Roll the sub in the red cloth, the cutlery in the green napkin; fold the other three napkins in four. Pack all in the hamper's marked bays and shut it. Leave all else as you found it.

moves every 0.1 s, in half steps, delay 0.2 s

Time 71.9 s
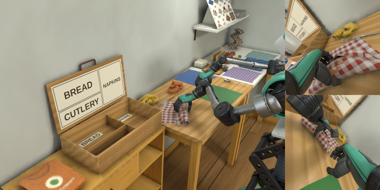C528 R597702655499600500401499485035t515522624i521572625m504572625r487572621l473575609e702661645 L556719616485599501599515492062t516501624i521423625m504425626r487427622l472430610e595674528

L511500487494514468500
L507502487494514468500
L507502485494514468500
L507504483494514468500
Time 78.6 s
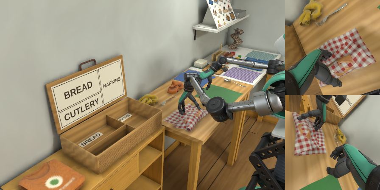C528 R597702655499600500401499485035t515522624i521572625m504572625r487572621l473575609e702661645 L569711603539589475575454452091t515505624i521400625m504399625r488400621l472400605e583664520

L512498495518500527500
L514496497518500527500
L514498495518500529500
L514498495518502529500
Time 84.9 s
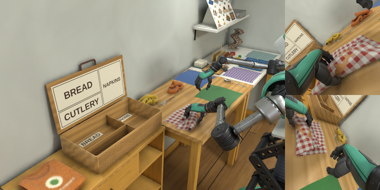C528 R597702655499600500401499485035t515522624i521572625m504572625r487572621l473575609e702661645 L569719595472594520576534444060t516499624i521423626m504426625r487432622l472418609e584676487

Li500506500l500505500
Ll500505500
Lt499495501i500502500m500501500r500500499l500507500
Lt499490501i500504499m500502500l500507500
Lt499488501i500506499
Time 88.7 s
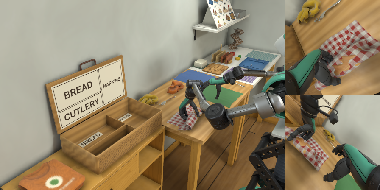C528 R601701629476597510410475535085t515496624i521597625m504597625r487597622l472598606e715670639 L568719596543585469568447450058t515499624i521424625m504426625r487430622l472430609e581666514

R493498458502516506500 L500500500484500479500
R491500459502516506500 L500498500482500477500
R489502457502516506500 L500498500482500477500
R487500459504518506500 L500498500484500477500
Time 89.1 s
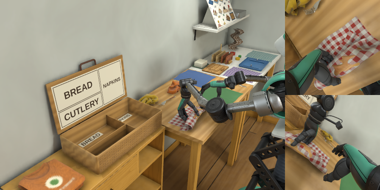C528 R599701621474595514416470545085t515496624i521597625m504597625r487597622l472598606e710678634 L568719595556572459558431457058t515498624i521424625m504426625r487430622l472430609e584662524

R487500461504516506500 L502498500484500479500
R492500475502510504500
R497500490
L498500498500500500500
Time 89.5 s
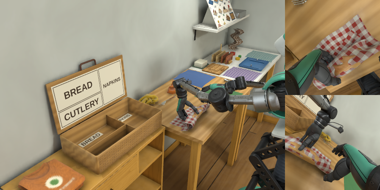C528 R596701614471594520423465553085t515496624i521597625m504597625r487597622l472598606e703684628 L569718595565559452547419465058t515498624i521424626m504426625r487430622l472430609e589656536

hold
hold
hold
hold
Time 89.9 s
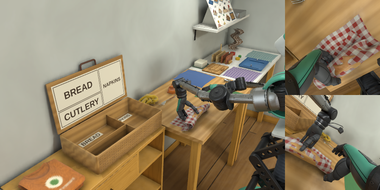C528 R596701613472594520423465553085t515496624i521597625m504597625r487597622l472598606e703684628 L569718595565559452547419465058t515498624i521424626m504426625r487430622l472430609e589655536

hold
R483502491500498500500
R467504482500494500500
R460508481500492500500
R463510483500494500500
R469512486500494500500e478500496
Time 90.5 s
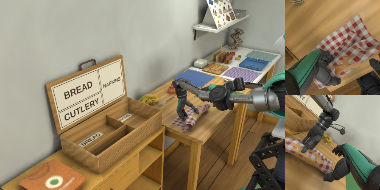C528 R591702611471594519421466550085t515496624i521597625m504597625r487597622l472598606e699685626 L569718595565559452547419465058t515498624i521424626m504426625r487430622l472430609e589655536

R475514490500494502500
R481518493
R483520493500498500500
R486522495
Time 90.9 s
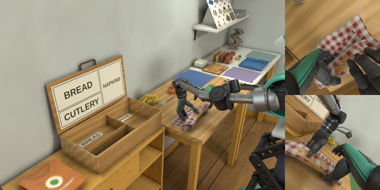C528 R585706609470594518419465548085t515496624i521597625m504597625r487597622l472598606e695685625 L569718595565559452547419465058t515498624i521424626m504426625r487430622l472430609e589655536

R488528497
R490532497
R490534499
R492536501
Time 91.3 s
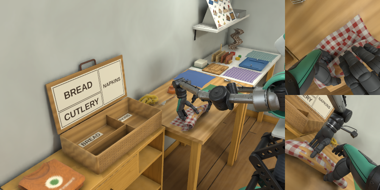C528 R583711608471594518419466547085t515496624i521597625m504597625r487597622l472598606e693687623 L569718595565559452547419465058t515498624i521424626m504426625r487430622l472430609e589655536

R496538498
R498524498
hold
hold
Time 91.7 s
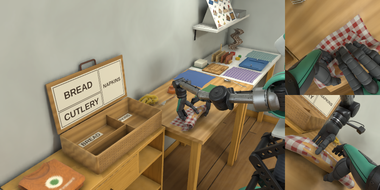C528 R581718608470594518419466547085t515496624i521597625m504597625r487597622l472598606e694688621 L569718595565559452547419465058t515498624i521424626m504426625r487430622l472430609e589655536

hold
R500500500
Rt500504500i500497500m500497500r500497500l500499500
Rt500506500i500495500m500495500r500495500l500497501
Rt500506500i500495500m500495500r500495500l500499501
Rt500505500i500495500m500495500r500495500l500496502
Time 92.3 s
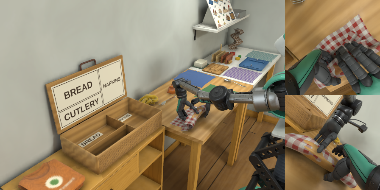C528 R581718608470594518419465547076t515501624i521593625m504593625r487593622l472596606e694688621 L569718595565559452547419465058t516498624i521424626m504426625r487430622l472430609e589655536

Rt500505500i500494500m500495500r500495500l500492503
Rt500505500i500495500m500495500r500495500l500494502
Rt500505500i500495500m500495500r500495500l500497501
Rt500505500i500495500m500495500r500495500l500495500
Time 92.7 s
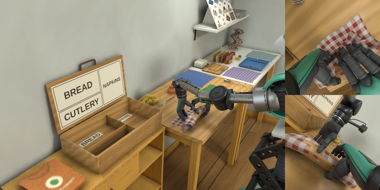C528 R581718608470594518419465547065t515506624i521587625m504587625r487587622l472589609e694688621 L569718595565559452547419465058t516498624i521424626m504426625r487430622l472430609e589655536

Rt500505500i500495500m500495500r500495500
Rt500505500i500495500m500495500r500495500l500496500
Rt500504500i500495500m500495500r500495500l500496500
Rt500504500i500495500m500495500r500495500l500495500
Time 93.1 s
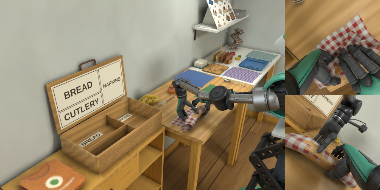C528 R581718608470594518419465547053t515512624i521580625m504581625r487581622l472584609e694688621 L569718595565559452547419465058t516498624i521424626m504426625r487430622l472430609e589655536

Rt500504500i500495500m500495500r500495500l500496500
Rt500504500i500495500m500495500r500495500l500496500
Rt500504500i500495500m500495500r500495500l500495500
Rt500505500i500495500m500495500r500495500l500495500
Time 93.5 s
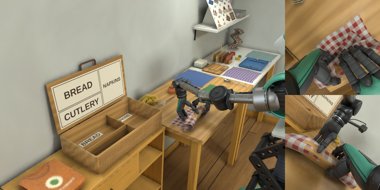C528 R581718608470594518419465547045t515515624i521576626m504575625r487575622l472578609e694688621 L569718595565559452547419465058t516498624i521424626m504426625r487430622l472430609e589655536

Rt500501500i500494500m500495500r500495500l500495500
Ri500493500m500494500r500495500l500495500
Ri500493500m500494500r500495500l500495500
Rt500502499i500492499m500493499r500495500l500495500
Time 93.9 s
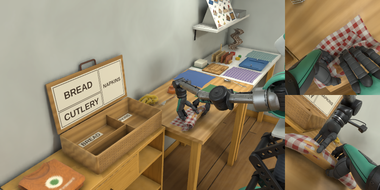C528 R581718608470594518419465547044t515513625i521574626m504571626r487568622l472571609e694688621 L569718595565559452547419465058t516498624i521424626m504426625r487430622l472430609e589655536

Rt499503500i500491499m500493499r500495500l500495500
Rt499503500i500496499m500493499r500494500l500495500
Rm500493499r500494500l500494500
Rt499504500m500493499r500494500l500494500
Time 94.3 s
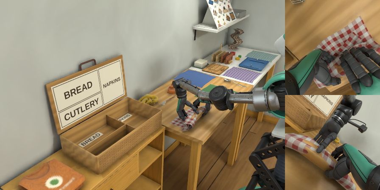C528 R581718608470594518419465547044t516509625i521570626m504567626r487562622l472564609e694688621 L569718595565559452547419465058t515498624i521424626m504426625r487430622l472430609e589655536

Rt499507499i500496499m500497498r501499499l501499500
Rt499512499i500494499m500497498
Rt499513499i500494499
hold
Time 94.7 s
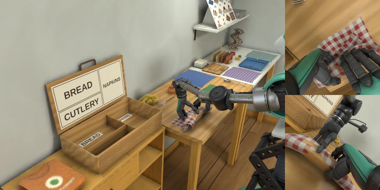C528 R581718608470594518419465547044t516509624i521570626m504566626r488561622l473562609e694688621 L569718595565559452547419465058t515498624i521425626m504426625r487429622l472430609e589655536

Rt499507500i500498499m501498499l500501500
Rt499511500i500495499m501497499r500499500
Rt499513500i500494499m500496499
Rt499513499
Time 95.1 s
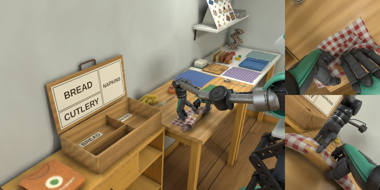C528 R581718608470594518419465547044t516509625i521570626m504567626r488562622l473563609e694688621 L569718595565559452547419465057t515498624i521425626m504426625r487429622l472430609e589655536

hold
hold
hold
hold
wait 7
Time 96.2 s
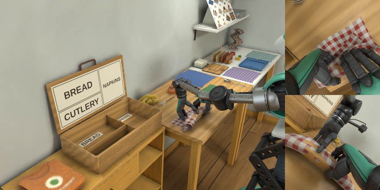C528 R581718608470594518419465547044t516509625i521570626m503567626r488562622l473563609e694688621 L569718595565559452547419465057t515498624i521425626m504426625r487429622l472429609e589655536

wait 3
Lt500491501i500503500m500501500r500499500l500498501
L500498500t500497501i500493501m500491501r500489501l500490501
L498496500t500503500i500483500m500481500r500480501l500480499
L494494500t500506500i500481499m500480500r500477499l500480497
L492494503i500486499m500479499l501487497
Rt499509500i500496499m501497499 L490496503i500488499m500482499r500492499l501493497
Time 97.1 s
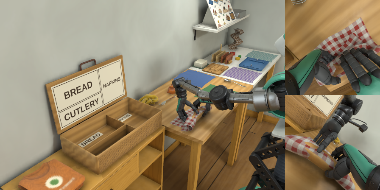C528 R581718608470594518419465547043t516510624i521571626m503567626r488562622l473563609e694688621 L569716595565559452547419465074t515501625i521411626m504413626r487408622l472408608e589654536

Rt499514499i500493498m501496498 L482494501504500506500i500489498m499484498r500494499l500496498
L474488498509500513500i501490498m499486498
Ri500493499 L469482492511500515500i501492498m499489498r500499500
Rm500496499 L471474486511500515500i500496499r500501500
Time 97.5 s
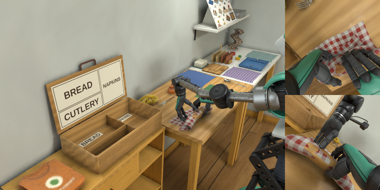C528 R581719608470594518419465547043t517510625i521571626m504567626r488561622l473563609e694688621 L566715596562563454551423462087t515503625i521401625m504400625r487401621l473405607e587655534

L476464478515504519500i500503501m500503501
L480456467520510523500i500505501m500508502e457514411
L479450457520512525500m500508502e459508403
L479446453520514525500
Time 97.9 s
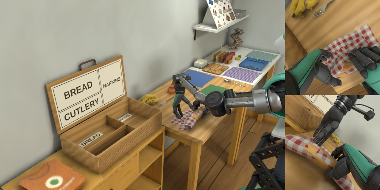C528 R581718608470594518419465547043t516510625i521571626m504567626r488562622l473563609e694688621 L559707591549578461560438450087t515503625i521402625m504400625r487402621l473405607e580658520

L478450451522514524500i500501500
L478452451522514522500
L478458451519516519500
L478464451519518515500
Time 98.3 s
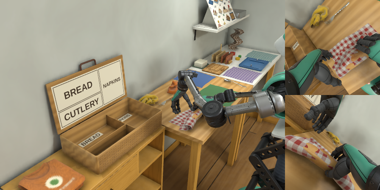C528 R581718608470594518419465547043t516510625i521571626m504567626r488562622l473563609e694688621 L553697581530591470564458436085t515503625i521403625m504403626r487402621l473405607e574658500

L478468451519520513500
L478472449519520513500
L478474449519520513500
L480476447519520515500
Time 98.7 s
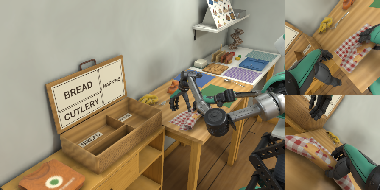C528 R581718608470594518419465547043t516510625i521571626m504567626r488562622l473563609e694688621 L548692572518596479559473424085t515503625i521403625m504403626r487402621l473405607e573657483

L480480447519520515500
L482484449517518513500
L488490467511512507500
hold
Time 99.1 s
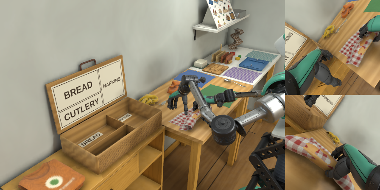C528 R581718608470594518419465547043t516511625i521571626m504567626r488562622l473563609e694688621 L544687562505599491549489414085t515503625i521403625m504403626r487402621l473405607e576655466

hold
hold
hold
hold
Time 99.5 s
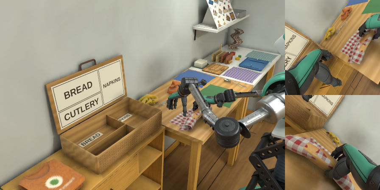C528 R581719608470594518419465547043t516510625i521571626m504567626r488562622l473563609e694688621 L543687561504600492547491412085t515503625i521403625m504403626r487402621l473405607e577654464

R498498500493502490500e486490505
R496498502489502481500
R496498502486502475500
R496500502484502473500
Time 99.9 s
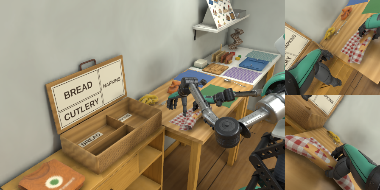C528 R581718608476596514417472549043t516511625i521571626m504567626r488562622l473563609e691687622 L543687561504600492547491412085t515503625i521403625m504403626r487402621l473405607e577654464

R496498502484502475500
R496498502486502475500
R496498502486502475500
R496498502486502475500
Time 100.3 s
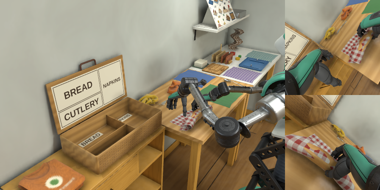C528 R581719608494600503415493553043t516511625i521571626m504567626r488562622l473563609e684685621 L543687561504600492547491412085t515503625i521403625m504403626r487402621l473405607e577654464

R496500502484502475500
R496500502484502475500
R496502502484502475500
R494502504484502475500
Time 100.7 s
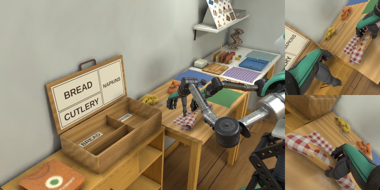C528 R581719608514598490417517554043t516511625i521571626m504567626r488562622l473563609e676682620 L543687561504600492547491412085t515503625i521403625m504403626r487402621l473405607e577654464

R494502504484502477500
R494502504486502477500
R496502502486502475500
R496504502484502475500
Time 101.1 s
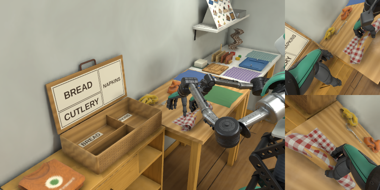C528 R581719608529594480422535552043t516511625i521571626m504567626r488562622l473563609e668678617 L543687561504600492547491412085t515503625i521403625m504403626r487402621l473405607e577654464

R496504502484502477500
R496504504486502479500
R496502504486502479500
R498504502486502479500
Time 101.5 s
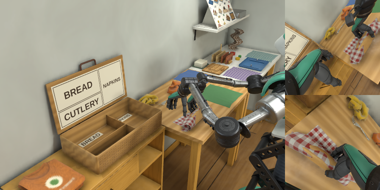C528 R580720609545583468432555548043t516511625i521571626m504567626r488562622l473563609e660673614 L543687561504600492547491412085t515503625i521403625m504403626r487402621l473405607e577654464

R498504502486502479500
R498506502484500479500e459454487
R498506502484500479500
R498504502486502479500
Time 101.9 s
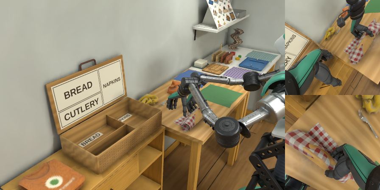C528 R580720608556573460441569542043t516511625i521571626m504567626r488562622l473563609e652666611 L543687561504600492547491412085t515503625i521403625m504403626r487402621l473405607e577654464

R498502500
hold
hold
R502500502t500511499i500494499
